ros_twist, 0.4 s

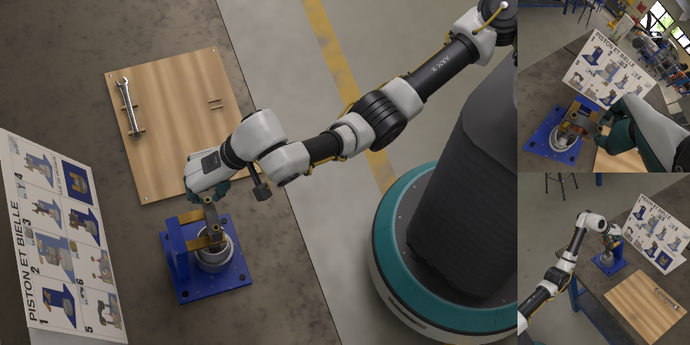R 697 -377 231, 0 0 -100, 81 -58 0, 9, tips 16 30 124, 16 62 125, 6 46 70, -10 41 62, -21 41 56. Base. Camera 1172 132 1751, -34 -28 -90, -67 74 3

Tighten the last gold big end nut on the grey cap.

twist: {linear: {x: 0.000, y: 0.000, z: 0.000}, angular: {x: 0.00, y: 0.00, z: 0.00}}
gripper: {position: 0.000}
thumb: {thumb_x: -0.022, thumb_y: 0.020, thumb_z: -0.002}
index: {index_x: 0.018, index_y: -0.021, index_z: -0.003}
middle: {middle_x: 0.000, middle_y: 0.000, middle_z: 0.000}
ring: {ring_x: 0.000, ring_y: 0.000, ring_z: 0.000}
little: {little_x: 0.000, little_y: 0.000, little_z: 0.000}
cmd_vel: {linear: {x: 0.000, y: 0.000}, angular: {z: 0.000}}
